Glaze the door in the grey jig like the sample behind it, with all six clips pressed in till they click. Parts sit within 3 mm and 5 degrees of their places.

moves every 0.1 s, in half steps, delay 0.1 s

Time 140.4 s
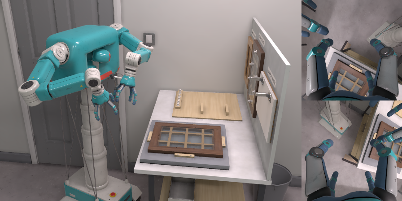C524 R441669613517590539584508447112t500437623i563500623m500562623r437500623e360637595 L462667639474592471416493554112t500563623i563500623m500437623r437500623e489629725

R506500499 L504500499 B492490453
hold
L504500499
R505498503 L505498503
hold
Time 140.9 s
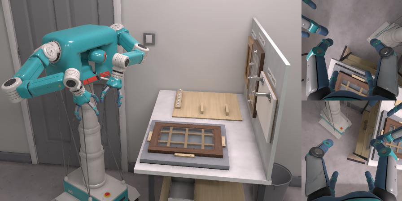C524 R428669611520590538579508439112t500437623i563500623m500562623r437500623e347638601 L451668636471592473421493561112t500563623i563500623m500437623r437500623e487629719

hold
hold
hold
B500500499
B503500493
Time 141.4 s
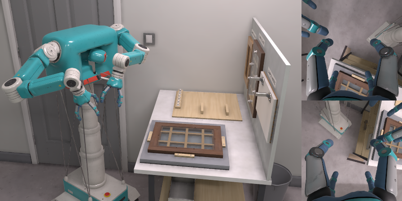C524 R428669612520590538579508439112t500437623i563500623m500562623r437500623e347638601 L450667636471592473421493562112t500563623i563500623m500437623r437500623e486629719

B509500481
B514499471
R501502496 B518499462
L500498498 B522498453
B524496448
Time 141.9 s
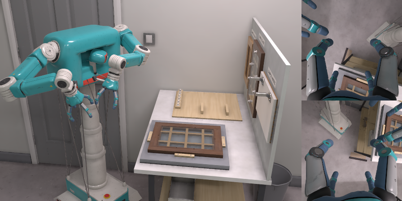C524 R417669606525590535570508429112t500437623i563500623m500562623r437500623e333638607 L442667627468592477430493571112t500563623i563500623m500437623r437500623e489629702

B526494446
R500498498 B528492445
B530490444
B530489445
B529487448
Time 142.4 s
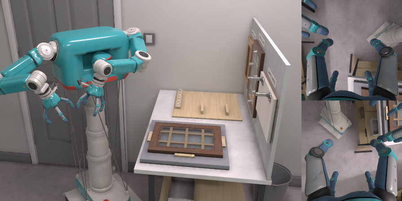C524 R392669598533590527548508413112t500437623i563500623m500562623r437500623e312638621 L423667611463592487452493588112t500563623i563500623m500437623r437500623e489629669

B527485453
B524483460
B520481469
B516480479
B512478491
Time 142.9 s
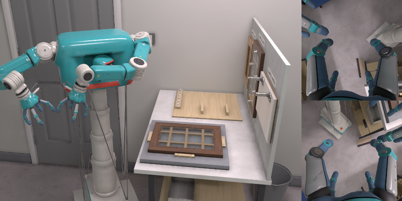C524 R372669594539590518527508404112t500437623i563500623m500562623r437500623e300638634 L405667600461592496474493596112t500563623i563500623m500437623r437500623e483629644

B506477503
hold
R501496504 L501496506
R501496504
hold
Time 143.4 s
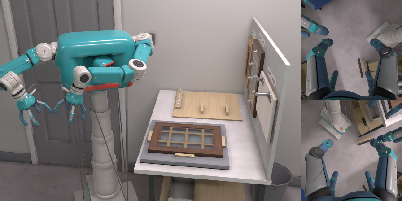C524 R373669591539590518526508404112t500437623i563500623m500562623r437500623e302638631 L405667597461592496474493596112t500563623i563500623m500437623r437500623e484629642

L498498500
hold
hold
hold
L499526502500498500500t500499500i498500500m500501500r502500500 B500500500
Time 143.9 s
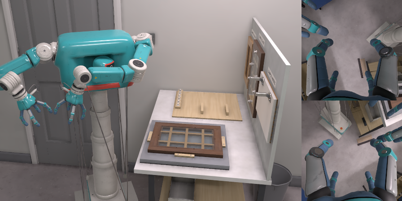C524 R373669591539590518526508404112t500437623i563500623m500562623r437500623e302638631 L405667597461592496474493596112t500563623i563500623m500437623r437500623e484629642

L500558502499496502500t500491500i490500500m500509500r510500500
L509584504493494506500t500489500i488500500m500511500r512500500
R497496505 L515594513487492507500t500490500i488500500m500511500r512500500
L526582524480488511500t500493500i488500500m500511500r512500500
L542564529475484514500i488500500m500511500r512500500
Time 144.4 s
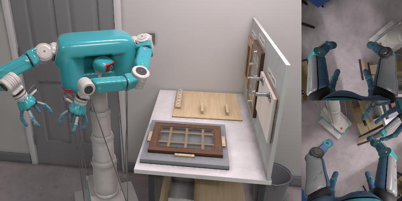C524 R373669591539590518527508404112t500437623i563500623m500562623r437500623e302638630 L407684597458590490470497595093t500553623i552500623m500447623r448500623e489641645

L557538532473482515500t500496500i488500500m500511500r512500500
L565514538476480512500t500494500i488500500m500512500r512500500e598544540
L577500547492480500500t500492500i488500500m500512500r512500500e586520533
R500498502 L588494551507480488500t500491500i488500500m500512500r512500500e571500522
L592496548520482479500t500488500i490500500m500512500r507500500
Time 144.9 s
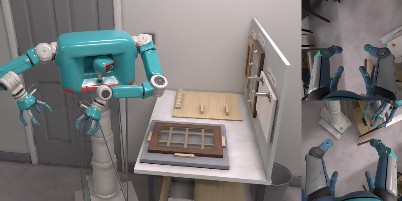C524 R372669592539590518526508404112t500437623i563500623m500562623r437500623e302638631 L426693608456583466452511587066t500543623i534500623m500464624r466500623e517654655

L589496544525486475500t500488500i495500500m500506500r505500500
R499496502 L591494546525488477500t500488500i496500500m500505500r504500500
L594494549523488478500t500498499i495500499m500506498r506500499
L597496551520488481500t500493497i486500495m500514495r514500495e561478524
L597496551513488485500t500498499i497500499m500503499r502500499
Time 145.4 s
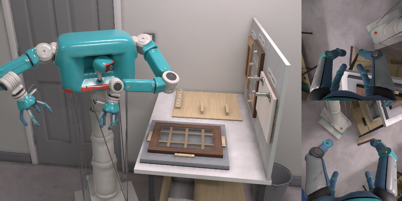C524 R373669592539590518526508404112t500437623i563500623m500562623r437500623e302638631 L451693621478595480443504582042t500530623i525500623m500475623r475500623e532649660

L598498550507490488500t500491498i491500497m500509497r508500497
R500498502 L597498553503490489500t500501502i507500503m500494503r494500503
L597496553502490489500t500499500i499500500m500501500r501500500
L597496551502492491500t500502501i507500502m500493502r494500502
L597498551502492491500t500500501
